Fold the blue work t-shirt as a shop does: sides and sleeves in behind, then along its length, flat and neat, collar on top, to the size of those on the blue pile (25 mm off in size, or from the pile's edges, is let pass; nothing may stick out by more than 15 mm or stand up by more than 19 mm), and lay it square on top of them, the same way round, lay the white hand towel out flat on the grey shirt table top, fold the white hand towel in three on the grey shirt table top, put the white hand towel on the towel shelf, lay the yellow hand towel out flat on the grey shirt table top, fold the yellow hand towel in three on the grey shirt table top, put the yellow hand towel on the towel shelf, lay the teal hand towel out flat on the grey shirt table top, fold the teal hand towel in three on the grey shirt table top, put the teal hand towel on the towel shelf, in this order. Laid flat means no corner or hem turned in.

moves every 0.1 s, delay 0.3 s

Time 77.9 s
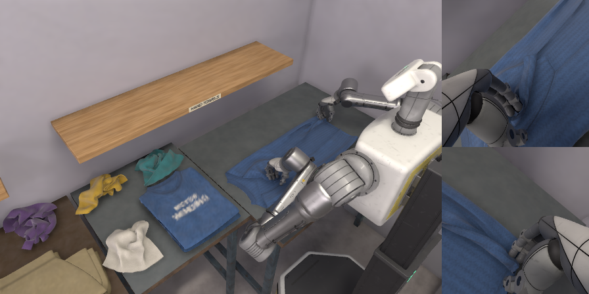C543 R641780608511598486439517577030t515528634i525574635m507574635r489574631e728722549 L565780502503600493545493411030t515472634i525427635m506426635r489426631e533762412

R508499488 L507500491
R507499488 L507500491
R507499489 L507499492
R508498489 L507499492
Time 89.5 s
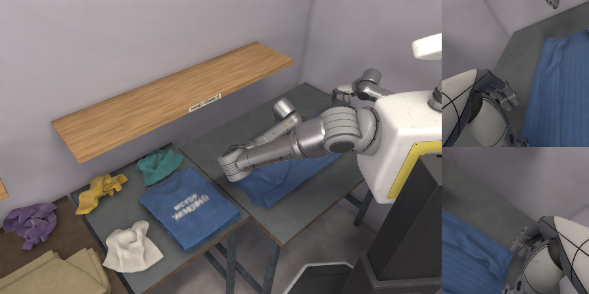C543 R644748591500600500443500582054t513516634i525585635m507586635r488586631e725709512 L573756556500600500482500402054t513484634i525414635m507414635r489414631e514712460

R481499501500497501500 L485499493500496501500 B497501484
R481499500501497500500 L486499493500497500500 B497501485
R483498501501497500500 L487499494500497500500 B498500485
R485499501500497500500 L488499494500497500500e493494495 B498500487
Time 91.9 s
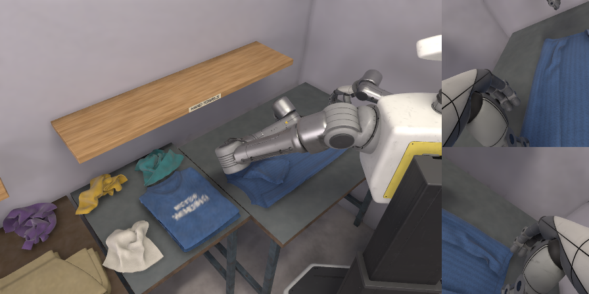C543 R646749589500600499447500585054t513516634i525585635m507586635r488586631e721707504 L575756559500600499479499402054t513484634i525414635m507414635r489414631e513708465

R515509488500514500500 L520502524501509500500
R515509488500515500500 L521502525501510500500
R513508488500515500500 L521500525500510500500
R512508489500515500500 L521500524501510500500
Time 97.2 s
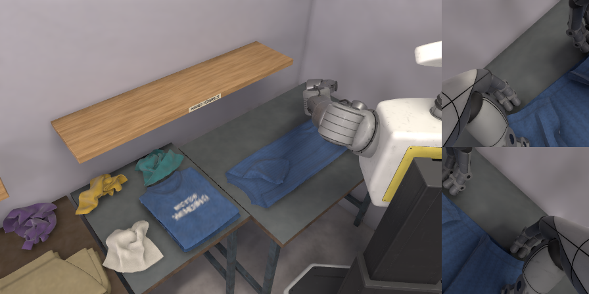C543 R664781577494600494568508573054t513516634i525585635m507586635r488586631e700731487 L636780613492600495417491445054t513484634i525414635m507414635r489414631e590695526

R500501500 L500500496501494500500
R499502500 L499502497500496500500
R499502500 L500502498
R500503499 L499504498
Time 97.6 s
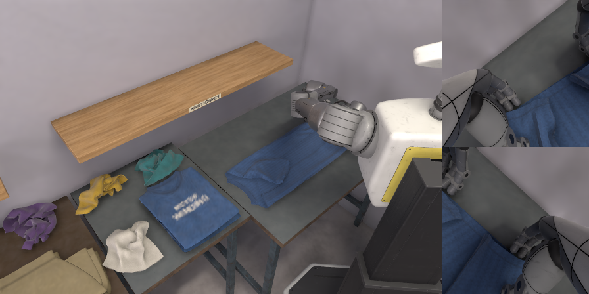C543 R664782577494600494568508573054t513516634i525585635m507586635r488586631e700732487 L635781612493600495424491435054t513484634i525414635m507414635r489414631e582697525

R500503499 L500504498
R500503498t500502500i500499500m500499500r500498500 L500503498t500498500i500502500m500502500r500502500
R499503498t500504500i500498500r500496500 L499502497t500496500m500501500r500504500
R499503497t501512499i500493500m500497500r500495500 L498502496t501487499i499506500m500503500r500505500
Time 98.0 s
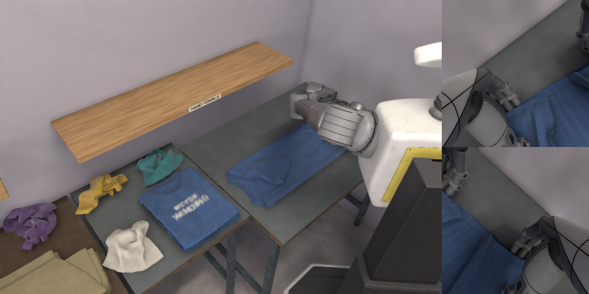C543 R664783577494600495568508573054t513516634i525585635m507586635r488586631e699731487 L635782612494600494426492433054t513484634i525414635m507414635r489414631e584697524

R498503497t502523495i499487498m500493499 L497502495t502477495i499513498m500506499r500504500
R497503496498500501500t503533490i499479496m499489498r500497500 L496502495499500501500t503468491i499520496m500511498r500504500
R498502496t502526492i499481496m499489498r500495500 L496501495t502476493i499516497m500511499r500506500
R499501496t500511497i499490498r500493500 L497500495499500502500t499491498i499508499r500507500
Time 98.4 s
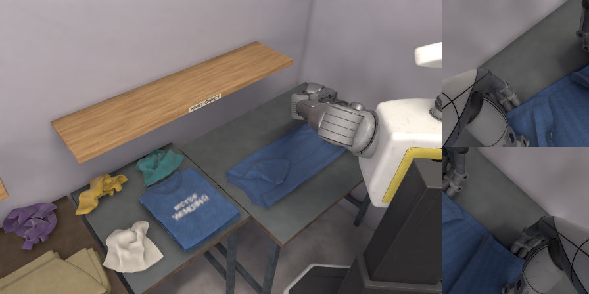C543 R664783577495600495568507573044t514524633i525584635m507584635r488581631e699732487 L635783612494600495426492433042t514475633i525418635m507416635r489418631e583698524

R500500497499500501500t498498502i500497500m500496500r500492500 Lt498502502i500502501m500504501r500508500
R500500497499500502500t498496503i500497501m500498501r500494500 L499499495499500501500t498504503r500506500
R500500497t497493503i500500501m500500501r500498500 L498500495498500501500t497507503i500500501m500501501r500502500
R499500496499500501500t497488504i501503502m501501502r500501500 L498500495t497511503i501497501m500499501r500499500
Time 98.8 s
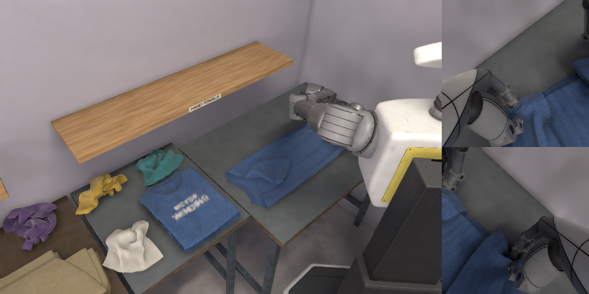C543 R662784576494600494568509573007t519547628i524568633m506572633r488575632e699732486 L634783611493600494426491433007t518453628i524432633m507427633r489426632e582698524

R498501496t497485504i501505502m501502502r500503500 L497500495499500502500t497513503i501495501m500498501r500497500
R498501497498500501500t498490503i501503501m500501501r500501500 L497501495499500502500t498509502i501497501m500501501r500499500
Rm500499501r500499500 L497501496498500502500t499504501r500501500
R499502498498500502500t500501500i500499500r500498500 L497502496t500499501m500501501r500503500
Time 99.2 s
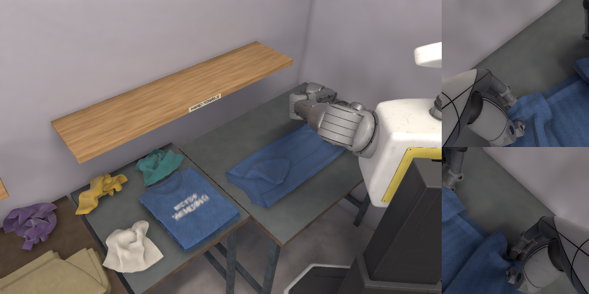C543 R662783575492599493568511572017t517537632i524569634m506572635r488572632e699732486 L634783610492599493426489433018t516464632i524431634m507428635r489428632e581698524

R499502497498500502500t500501500i500501500m500501500r500496500 L497502495498501502500i500502500m500503500
R498503497498500502500t501510498i500496499m500498499r500495500 L497502494498501503500t501490498i499505499m500503499r500505500
R498503497497500502500t502522493i499488497m500494498 L496502495498500503500t502477492i499512496m500507497r500505500
R498503497497500502500t504533486i498481494m500490497 L496502495498500503500t504468486i498518494m500510496r500504500
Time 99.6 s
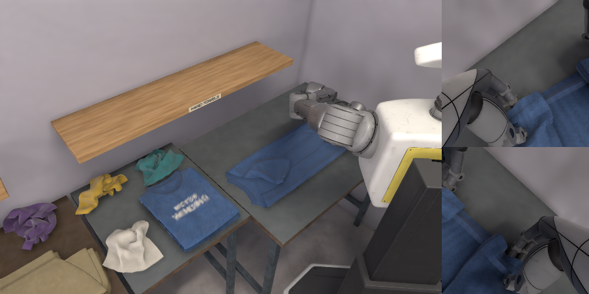C543 R662783575490599491568513572024t515531634i525571635m507572635r488571632e699732486 L633782610490599491426487434024t515469634i525429635m507428635r489429632e582697524

R498502497497500502500t503527487i498484494m500491497r500499500 L497500496497500503500t503473487i498516494m499509497
R498501497497500503500t502522489i498485495r500498500 L498500496497500503500t502478489r500502500
R498501497497500503500t502523489m499493498 L499500496497500504500t502478489i498516495m500508498
R498502496496500503500t502523488i498483494r500498500 L498500496497500504500t502477488i499517494m500509497r500502500
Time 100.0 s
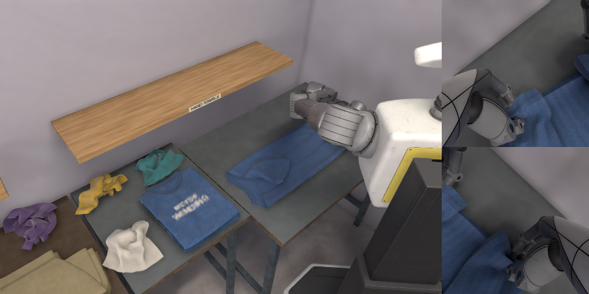C543 R661783574488599488568517572003t518546630i524565633m507566633r488567632e698732486 L632783609487599489427483434003t518454630i524436633m507434633r489434632e583696525

R498502496497500503500t502524488m500492498r500497500 L497501496497500503500t502476488m500509497r500503499
R498502497498500502500t502524487i498482493 L497501495t502475487i498517493m499510496
R498502497t502525487i498481493m500492497 L497500494t502475487r500503500
R497501496t502525487r500499500 L496500494t502475487i497517493
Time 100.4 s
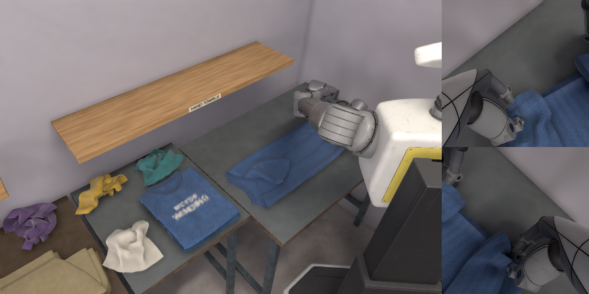C543 R660783573484597484567522571002t518547630i524565634m506565633r488564632e698732487 L632783608483597485427477435002t518454631i525437634m506435634r489436632e588695526

Rt502526487m499492497r500499500 L497501495t502475487m500510497
Rt503526487i497481493m499491497r500498500 Lt502474487i497518493
Rt503526487 Lt503474487
Rt503527486i496480492 Lt503474487m500510496r500502499
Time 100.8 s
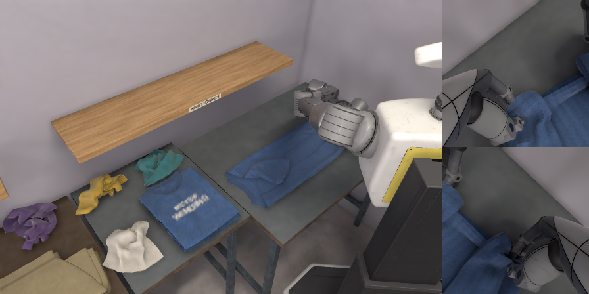C543 R659783573483597483567524571001t518547631i525564634m507564634r488562632e698732486 L631783607482597484428476435002t518454631i525437634m506435634r489438632e586695525

Rt503527486m500491496r500499500 L498501497t503473487i498519493
Rt503527486m500491496 Lt503473486r500502499
Rt503527486i498479492 Lt503473486i497519492m499511496r500502500
Rt503527486 Lt503472486i496519492r500503500
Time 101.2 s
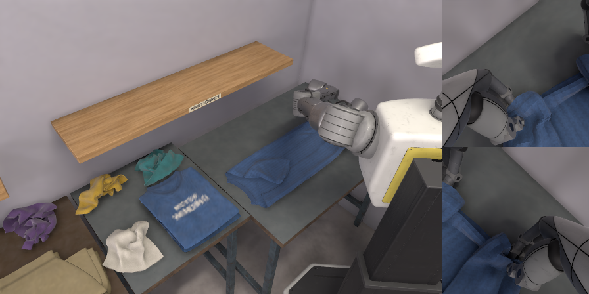C543 R659783573483597483567524571001t518547631i524564635m506563634r488560632e697732486 L631783607482597484428476435001t518454631i524437634m506436635r489438632e586695525

Rt503528485m500491496 L499501496500500501500t503472486
Rt503528485r500499500 Lt503471485m500511495
Rt503528485 Lt503471485i498520492m500512495
Rt503528485 Lt503471485r500502499
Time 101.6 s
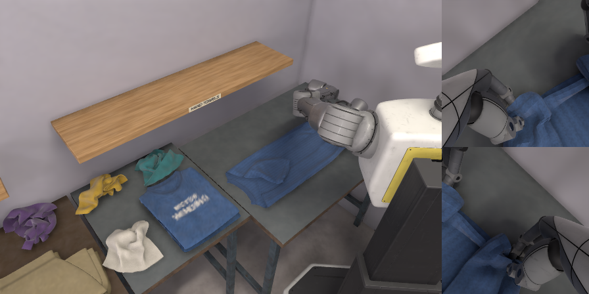C543 R659783573483597483567524571000t518547632i525564635m506563634r489560632e698732486 L631783607482597484428476435001t518454632i524437635m506436635r489439632e585695525

R499501499t503528485 L498500498t503471485i498520491
R499498499500500499500t503529485 L499497498500500500500t503470485i497520491r500503499
R499493498502500498500t503529485i497479491 L499492498502501498500t503470485
R499487497503500497500t503529485 L498486496503501497500t503470484
R499482497504500497500t503529485m500490496r500499500 L497480495504501496500t503470484i498521491
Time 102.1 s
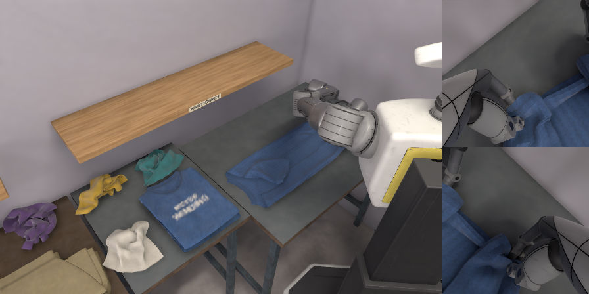C543 R659783573483597483567524571000t518547632i525564635m506563634r489559632e697732486 L631782607482597484428476435001t518454632i526438635m506436635r489440632e585695525

R499478497505500496500t503529485 L497476495504501495500t503470484
R499477497505500495500t503529485i495478491 L498475496504502495500t503470484m500512495e475492499
R498477496505500495500t503529484m500489495e502496505 L498476496504502495500t503470484e477491499
R497478497504500496500t503529484 L498477496504502495500t503470484
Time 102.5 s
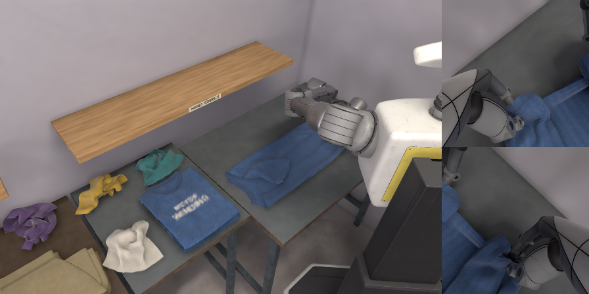C543 R659777572487598488568518571000t518548632i527564635m506563635r489558632e698732486 L630777607486598489426482435001t518454632i522437635m506437635r489442632e572694525

R497479497504500496500t503529484i496477490r500499500 L497478497503501495500t503470484
R496479496503500497500t503529484 L496479496503501496500t503470484
R496478494503500497500t503529484 L495480495503501496500t503470484
R495478493503500497500t503529484 L494479494502502496500t503470484
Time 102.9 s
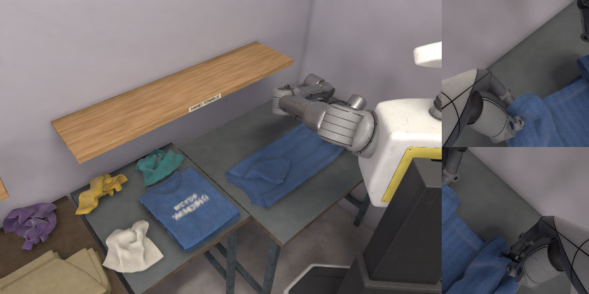C543 R658768572494600495569508572000t518548632i525565636m506563635r489558632e698732487 L629767606493600495423491437001t518454632i522437635m507437636r489442632e562691524

R494478493503500497500t503529484 L494479493502502497500t503470484
R493479492503501497500t503529484 L493478493502501497500t503470484
R493478492503501497500t503529484 L492479492503501496500t503470484
R492479491503500497500t503529484 L491479492503501496500t503470484m499513494
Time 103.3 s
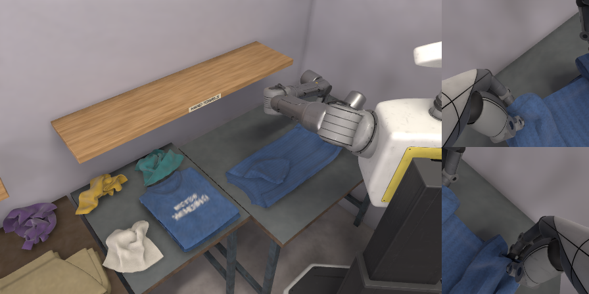C543 R656760570498600499569502572000t518548632i526564636m506563635r489557632e697731487 L627759605498600499422498438001t518454632i522437635m507437636r489442632e553689522

R492479490503500497500t503529484 L492479492502501497500t503470484
R492482490502501497500t503529484e498493508 L493481493502501497500t503470484
R493485491502501498500t503529484e497494507 L495484492502502498500t503470484
R495489494501500498500t503529484e493498501 L496488494501501498500t503470484
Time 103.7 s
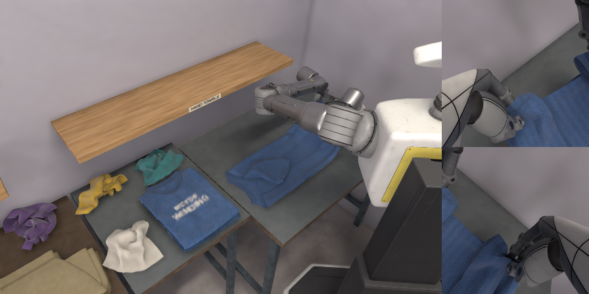C543 R653751567502600504569496572000t518548632i526564636m506563635r489557632e694730488 L624751602503600503421504439001t518454632i522437635m507437636r489442632e544687519

R497493495501500499500t503529484e490501497 L497492495t503470484
R499496497t503529484e493501497 L498496497t503470484
Rt503529484 L500498498t503470484
R501499499t503529484 Lt503470484
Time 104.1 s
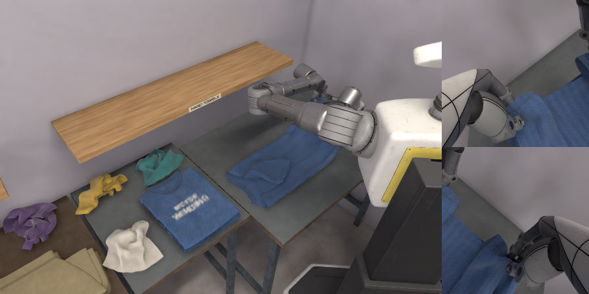C543 R650746564505600506570492571000t518548632i526564636m506563635r489557632e692729488 L621745600506600505420508440001t518454632i522437635m507437636r489442632e539685517

Rt503529484 Lt503470484
Rt503529484 Lt503470484
Rt503529484 Lt503470484
Rt503529484 L501499498t503470484
